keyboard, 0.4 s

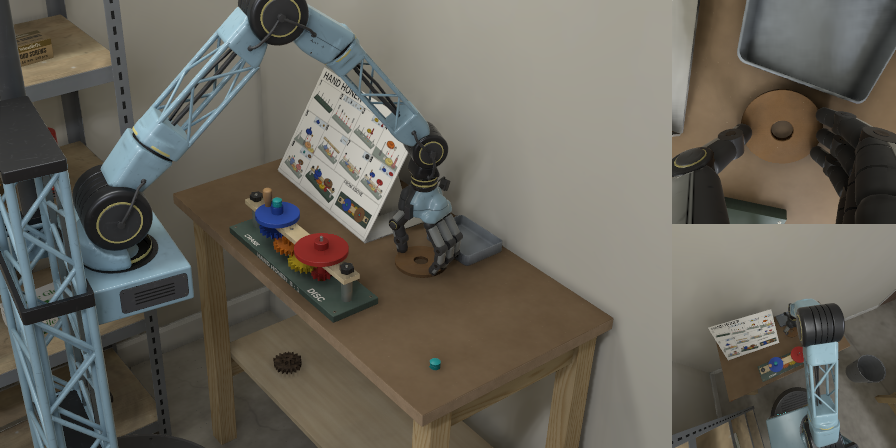R 192 1290 1947, 2 100 0, 78 -2 -63, 88, tips 0 -56 176, 30 50 178, 0 55 178, -30 51 178. Base. Camera 1321, 0 53 85, 100 0 0

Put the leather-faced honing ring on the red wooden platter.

> r20 q3 x16 thumb 0 13 -1 index 0 -5 -1 middle 0 -9 1 ring 0 -5 -1
